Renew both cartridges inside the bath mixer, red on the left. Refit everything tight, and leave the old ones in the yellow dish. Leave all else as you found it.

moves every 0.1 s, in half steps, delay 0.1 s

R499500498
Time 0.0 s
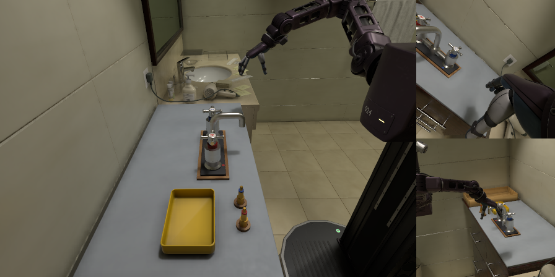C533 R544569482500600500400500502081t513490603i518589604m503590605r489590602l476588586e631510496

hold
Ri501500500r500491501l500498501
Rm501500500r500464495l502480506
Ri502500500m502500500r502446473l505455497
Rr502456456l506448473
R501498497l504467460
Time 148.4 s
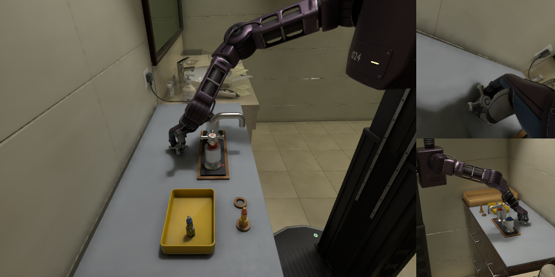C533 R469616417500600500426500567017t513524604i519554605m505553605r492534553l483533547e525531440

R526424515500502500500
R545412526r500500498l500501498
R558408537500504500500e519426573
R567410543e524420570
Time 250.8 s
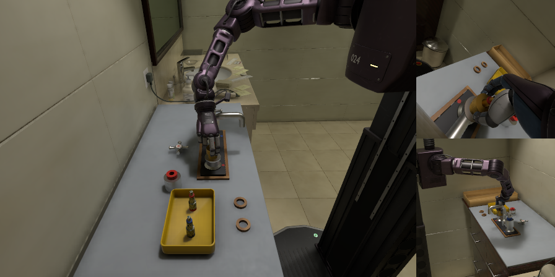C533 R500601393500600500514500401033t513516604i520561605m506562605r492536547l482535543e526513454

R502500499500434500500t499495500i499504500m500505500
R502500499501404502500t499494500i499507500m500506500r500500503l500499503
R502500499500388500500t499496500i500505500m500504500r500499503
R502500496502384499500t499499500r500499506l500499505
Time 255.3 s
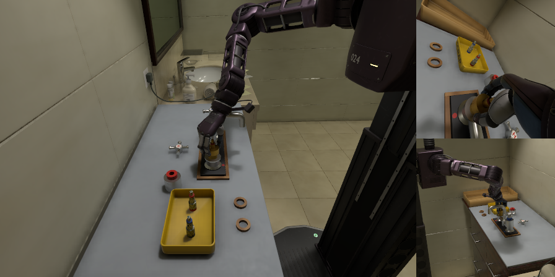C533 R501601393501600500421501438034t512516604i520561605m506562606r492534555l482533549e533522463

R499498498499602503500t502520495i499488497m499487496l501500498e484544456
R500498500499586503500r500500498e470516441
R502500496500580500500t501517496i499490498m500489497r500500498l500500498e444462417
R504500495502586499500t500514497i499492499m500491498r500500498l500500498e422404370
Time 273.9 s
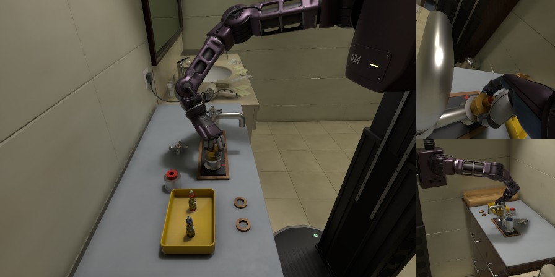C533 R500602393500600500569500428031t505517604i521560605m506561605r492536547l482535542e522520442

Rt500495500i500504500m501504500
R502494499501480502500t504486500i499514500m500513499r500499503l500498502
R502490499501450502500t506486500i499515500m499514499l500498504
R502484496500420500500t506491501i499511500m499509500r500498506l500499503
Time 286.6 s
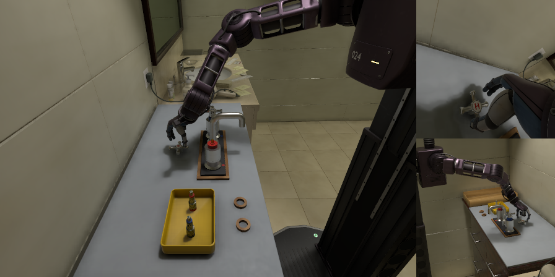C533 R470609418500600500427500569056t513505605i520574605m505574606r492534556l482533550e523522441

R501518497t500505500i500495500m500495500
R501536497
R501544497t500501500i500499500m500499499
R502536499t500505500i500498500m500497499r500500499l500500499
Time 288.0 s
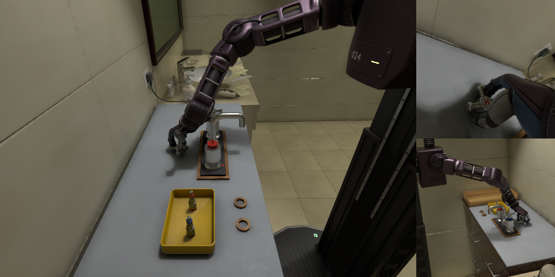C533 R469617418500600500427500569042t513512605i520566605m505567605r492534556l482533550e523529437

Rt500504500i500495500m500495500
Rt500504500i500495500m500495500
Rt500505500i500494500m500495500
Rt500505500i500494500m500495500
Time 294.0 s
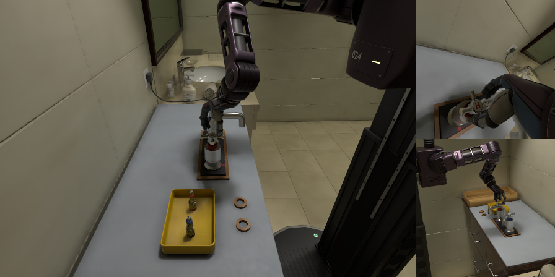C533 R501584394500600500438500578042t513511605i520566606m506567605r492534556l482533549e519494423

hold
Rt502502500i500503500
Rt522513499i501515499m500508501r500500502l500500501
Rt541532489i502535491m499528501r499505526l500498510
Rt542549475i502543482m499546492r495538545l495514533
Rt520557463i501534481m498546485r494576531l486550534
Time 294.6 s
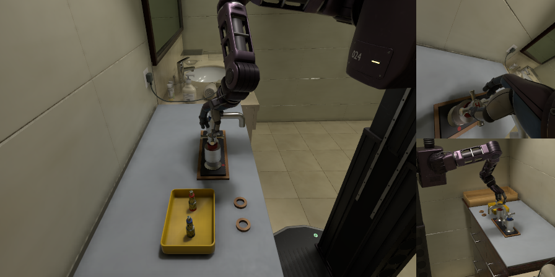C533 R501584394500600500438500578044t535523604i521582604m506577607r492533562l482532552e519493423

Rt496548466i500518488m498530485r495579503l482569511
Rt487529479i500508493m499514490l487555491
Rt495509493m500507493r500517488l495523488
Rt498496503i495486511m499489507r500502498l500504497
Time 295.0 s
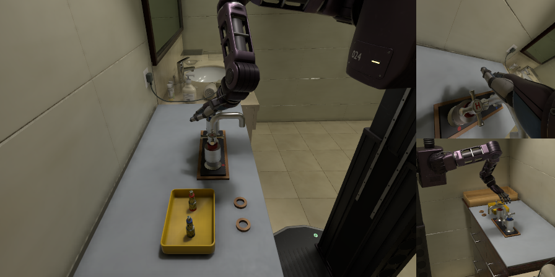C533 R501584394500600500438500578025t553582565i522617586m504623592r485614590l466595579e519493423

Rt496483510i492461521m499446514r501467514l502485510
Rt485472510i493436517m501417490r504429502l509454510
Rt475464503i497445508m502430467r506424472l515436485
Rt474468495i500461498m503465463r505452458l512451465
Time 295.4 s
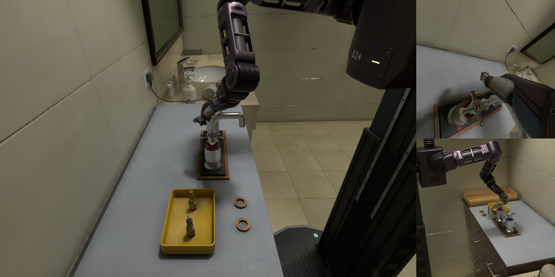C533 R501584394500600500438500578000t545570573i514580607m502571604r487582600l468582586e519493423

Rt483480494r502485467l509479466
Rt492491497m500498494
Rt496496499m500499495r500499495l501500495
R502502499t498498499i500499500m500500496
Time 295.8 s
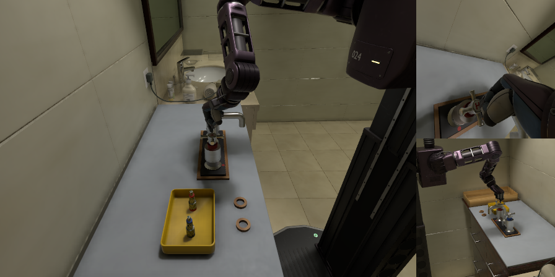C533 R501584394500600500438500578000t521540569i514542605m505536567r491534558l481532552e519493423

R502508499t498498499
R502512499i500499500
R501514497
R501514497
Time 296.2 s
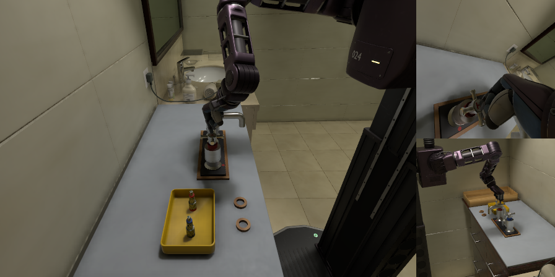C533 R500585394500600500438500578000t518537568i514541605m505536563r491534556l481532550e519495423

R503514498
R503520498
R502524496
R502526496
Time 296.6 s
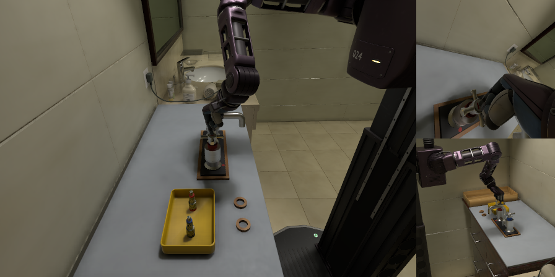C533 R500586394498600500438499578000t518537568i515539604m505536563r491534556l481532550e518496422

R504526495i500502501
R504524495
R504522495i499504501
R504516495i499503501
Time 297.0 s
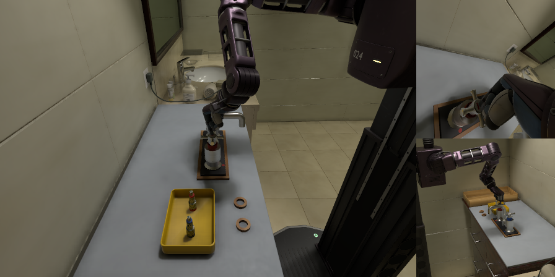C533 R500586394498600500438498578000t518537568i515538604m505536563r491534556l481532550e518496422

R502508496
R502496496i499504501
R502486496
R503480498
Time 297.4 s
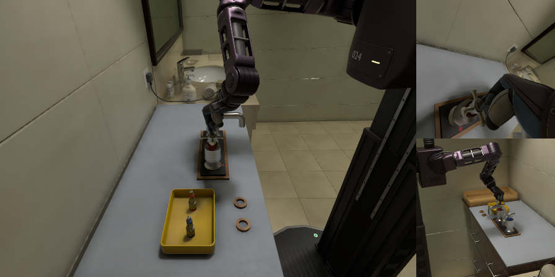C533 R500586394499600500438500578000t518537568i514540605m505536563r491534556l481532550e519495423

R503484498i500502501
Ri500502501
Ri500501500
Ri500499500
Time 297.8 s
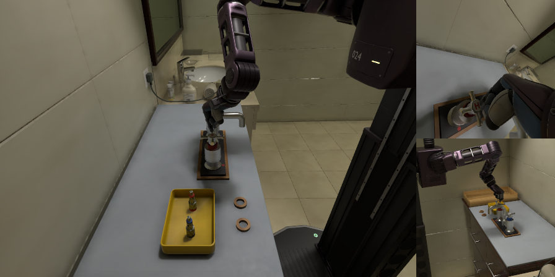C533 R501583394499600500438500578000t518537568i515541605m505536563r491534556l481532550e519494423

hold
Rt499501505i499507502m500500502
Rt498494522i500522504m499503516
Rt496475535i501533503m499516534
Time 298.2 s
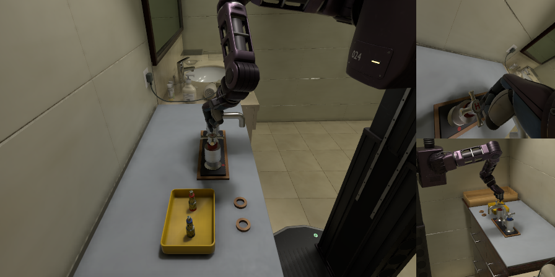C533 R500583394500600500438500578000t518537571i514543606m505536564r491534556l481532550e519494423

Rt496459530i503540498m500542538l501500500
Rt497458514i505529496m501549525
Rt499474502i504517496m501536509
Rt499488498i503507498m501518500
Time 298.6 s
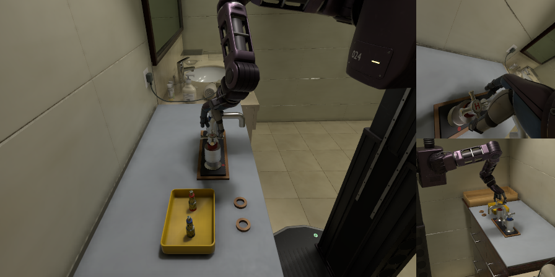C533 R500583394500600500438500578072t513497605i518585605m505579606r491534556l482532550e519494423

hold
R502498499
Rt500501500i500499500m500499500
R505480497500494500500t500508501i500492501m500494500
R507452493500486500500i500492501e511452498
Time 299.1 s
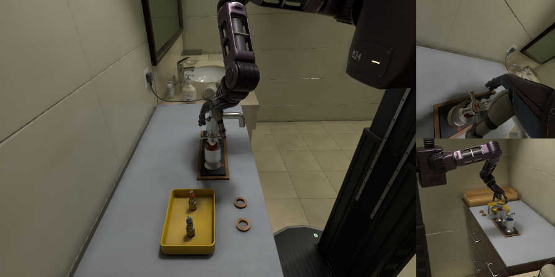C533 R500583394500600500438500578081t512490603i520589604m505589605r491534556l482532550e519493423

R511422488500474500500m500495500e522412498
R517402482502460499500t500505501i500498501e533398503
R520402483502454499500t500501500i500499500m500497500e537408522
R518412484500456500500
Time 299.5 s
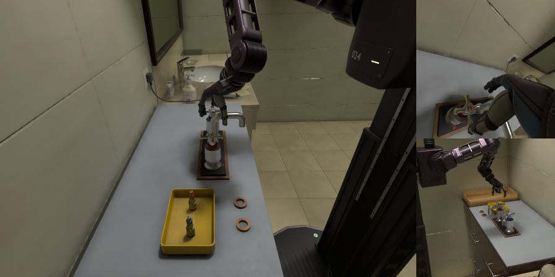C533 R502570392500600500426500567071t513498604i520581605m505583605r491534556l482532550e523479424

R515434486500466500500
R510458489500474500500t500499500
R506480491500484500500
hold
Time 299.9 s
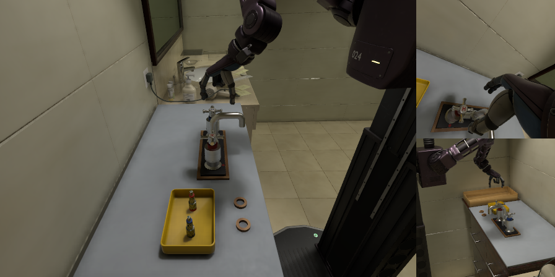C533 R505557390500600500411500546069t513499604i520580605m505581605r491534556l482532550e528468429

hold
hold
hold
hold
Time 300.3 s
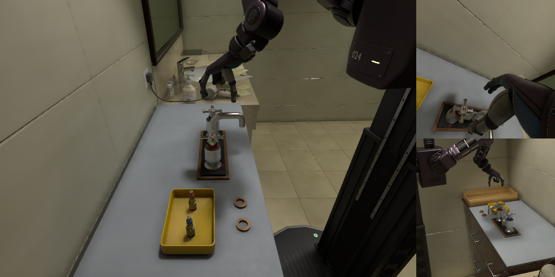C533 R505556389500600500410500543070t513498604i520580605m505581605r491534556l482532550e529468430

hold
hold
hold
hold
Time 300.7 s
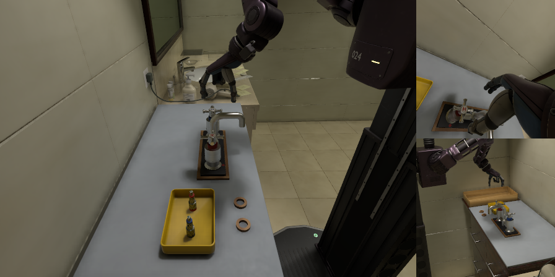C533 R505556389500600500410500544070t513498604i520580605m505581605r491534556l482532550e529468430

hold
hold
hold
hold
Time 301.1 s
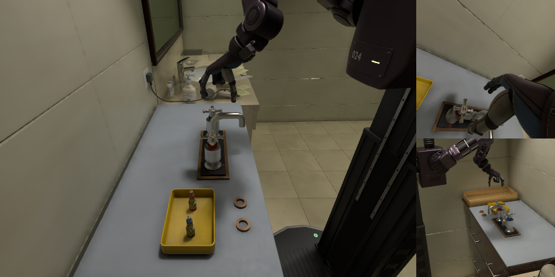C533 R505556389500600500410500544070t513498604i520580605m505581605r491534556l482532550e529468430

done
